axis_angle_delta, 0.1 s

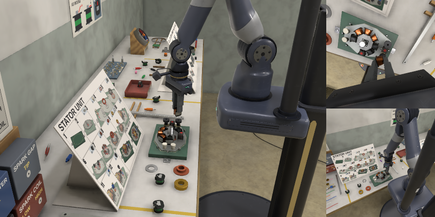R 322 95 919, 0 -1 -100, 70 -72 0, 19. Base. Camera 136 1190 1483, 19 -87 -46, -97 -22 2

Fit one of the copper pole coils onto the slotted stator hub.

position: -0.8 4.4 -0.1; rotation: 0.15 -0.01 0.99 3.8; gripper: 1.7
base: 0.0 0.0 0.0
